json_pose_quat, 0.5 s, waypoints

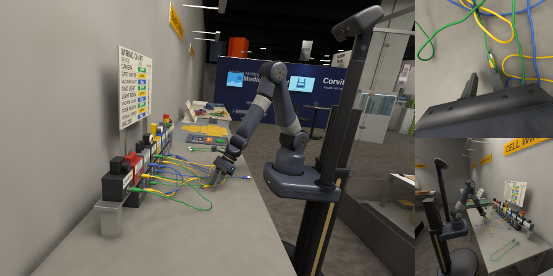R 457 179 33, 44 23 -87, 46 -89 0, 30. Base. Camera 505 1039 474, 0 -97 -26, -100 -2 9
{"arm": {"position": [0.457, 0.179, 0.033], "rotation": [0.062, -0.939, -0.229, -0.249], "gripper": 0.030}, "base": [0.000, 0.000, 0.000]}

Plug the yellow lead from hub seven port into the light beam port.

{"arm": {"position": [0.463, 0.165, 0.025], "rotation": [0.059, -0.938, -0.228, -0.253]}}
